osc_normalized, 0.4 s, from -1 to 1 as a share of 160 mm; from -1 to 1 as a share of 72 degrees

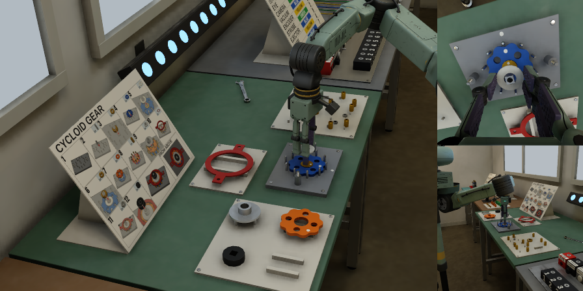R 612 3 76, 0 0 -100, 50 87 0, 42. Base. Camera 679 1383 912, 10 -85 -52, -99 -8 -6

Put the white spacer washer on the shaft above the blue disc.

[0.001, 0.000, -0.217, 0.000, 0.000, 0.000, 0.39, 0.000, 0.000, 0.000]
